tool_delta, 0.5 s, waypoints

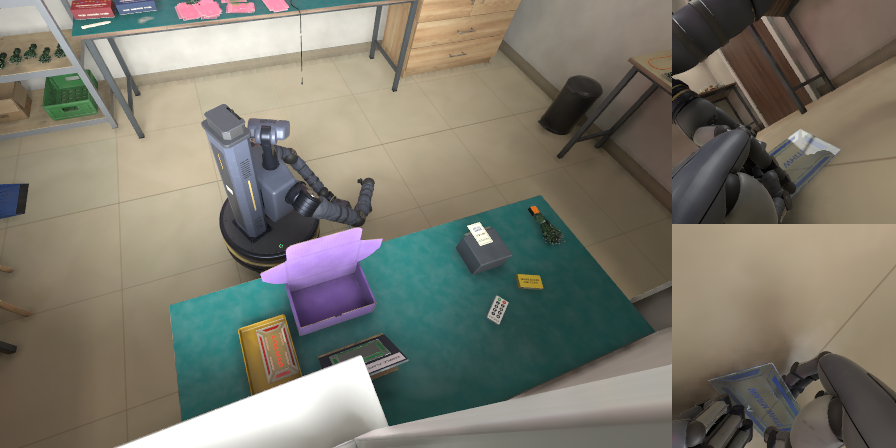R 236 1731 1190, -60 61 -52, 70 71 3, 33, tips 15 24 125, 24 70 125, 6 74 125, -10 40 66, -22 40 60. L 182 1769 1192, 50 76 -42, -68 64 36, 0, tips 21 -44 80, 17 -48 125, 6 -43 74, -10 -40 67, -22 -39 59. Base. Camera 1784, 5 84 54, 100 -6 0

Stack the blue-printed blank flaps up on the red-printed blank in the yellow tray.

R500500500500500500492t499509500i500502500m499500500l500500500 L500501501500500500500t500499500i500501500m500500500r500500500l500500500 B500500500
